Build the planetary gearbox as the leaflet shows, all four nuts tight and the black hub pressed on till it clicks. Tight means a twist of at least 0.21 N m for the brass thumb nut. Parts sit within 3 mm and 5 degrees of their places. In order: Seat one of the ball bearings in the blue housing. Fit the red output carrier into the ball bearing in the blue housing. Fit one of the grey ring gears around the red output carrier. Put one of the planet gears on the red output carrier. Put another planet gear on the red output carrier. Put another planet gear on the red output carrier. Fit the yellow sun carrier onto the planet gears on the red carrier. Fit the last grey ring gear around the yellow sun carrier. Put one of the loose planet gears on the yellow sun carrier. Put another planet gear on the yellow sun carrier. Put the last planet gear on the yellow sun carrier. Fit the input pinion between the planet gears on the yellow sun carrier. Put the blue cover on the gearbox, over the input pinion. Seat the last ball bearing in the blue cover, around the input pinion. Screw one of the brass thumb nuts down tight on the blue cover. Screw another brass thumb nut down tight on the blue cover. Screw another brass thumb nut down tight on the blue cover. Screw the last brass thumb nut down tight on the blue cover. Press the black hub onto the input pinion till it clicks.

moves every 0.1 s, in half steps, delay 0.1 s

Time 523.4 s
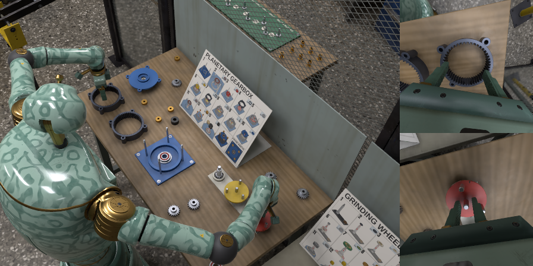C553 R552869434501600501420502440026e513797374 L388862584500600500476500597080e329783550

hold
R500500500500500500474
hold
hold
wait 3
R499486498
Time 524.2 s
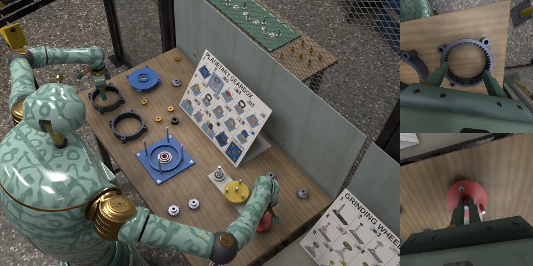C553 R552869434501600501420502440011e513797374 L388862584500600500476500597080e329783550

R499472498
R500454500 L499498498
R498442501
R489446509
R479460518
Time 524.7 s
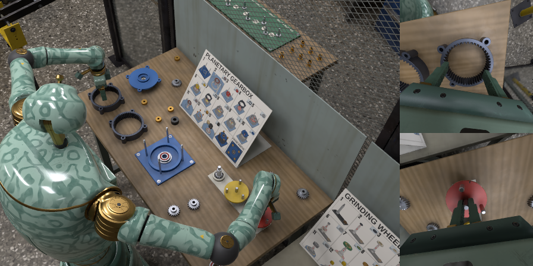C553 R552859434501600501420502440011e513794372 L388862584500600500476500597080e329783550

R468468525
R460470530
R444468543
R426468554
R417470563
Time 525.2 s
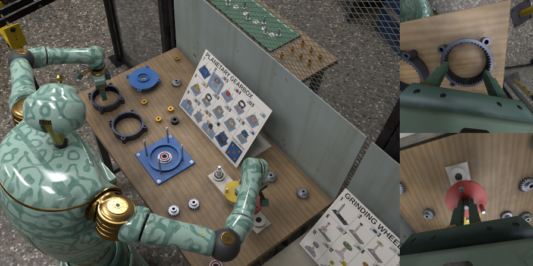C553 R540852443502600501420502440011e514791374 L388862584500600500476500597080e329783550

R413474568e507488545
R413476568e507486555
R412476566
R412476566
R410476567
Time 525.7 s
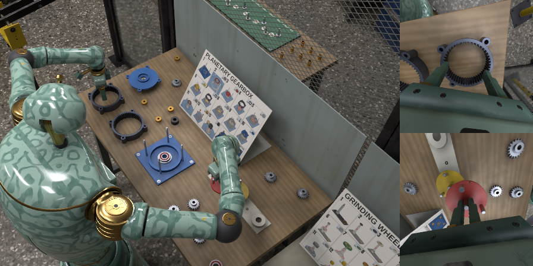C553 R516846461501600501420502440011e516788387 L388862584500600500476500597080e329782550

R412476566
R412476566
R413478565
R413478565
R412482566
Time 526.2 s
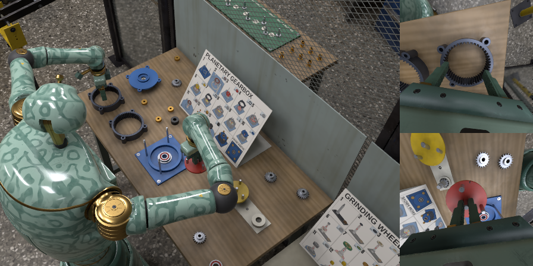C553 R492841480501600501420502440011e513784408 L388862584500600500476500597080e329782550

R410486567
R413490565
R418496562
R429512552
R445530540500502500500
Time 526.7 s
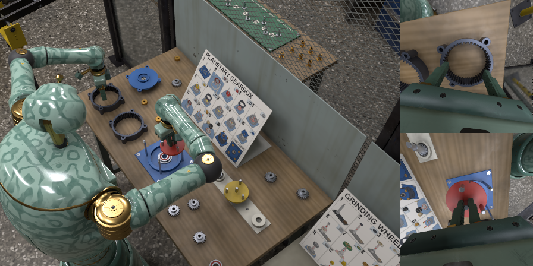C553 R468839498501600501420501440011e502782432 L388862584500600500476500597080e329782550

R464556525
R481576515
R490576506503500501500
R494560502
R496540498
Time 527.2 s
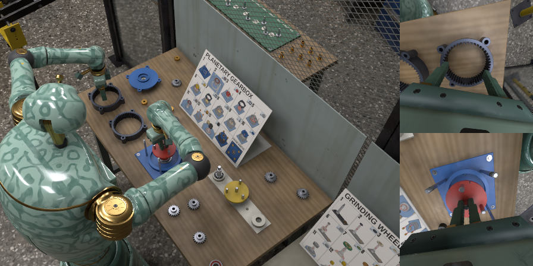C553 R460857504501600501419501441011e494792440 L388862584500600500476500597080e329782550

R499522498
R502510499
hold
hold
hold
hold
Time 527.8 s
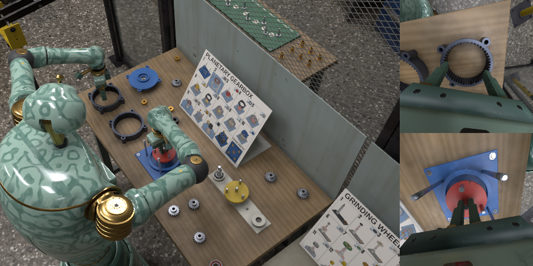C553 R460862504501600501420502441011e492797440 L388862584500600500476500597080e329782550

R500506500500498500500 L502508499
R498514501 L504520502502500499500
R497516499 L504532502
R499514498 L502536503
R499516498 L501528502
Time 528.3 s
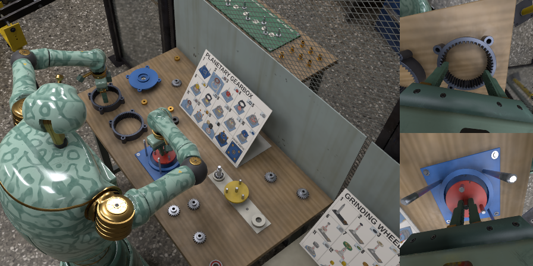C553 R460866504501600501420501440011e491799440 L389868585501600500476500597080e331784550

R499514498 L499516498500500500524
L499506498
R501500497 L499502498
hold
hold
hold
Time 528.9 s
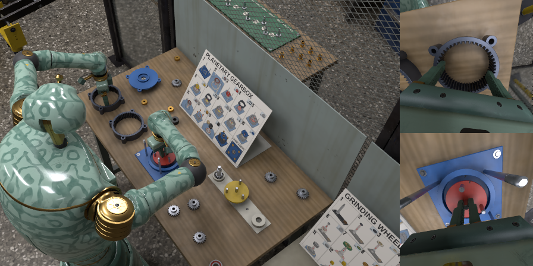C553 R460869504501600501420501440011e491801440 L389871585501600500476500597094e332786550

R500500500
R500504500500498500514
R500504500500498500512
hold
R499490498 L499494498
R499478498e503494498 L499484498
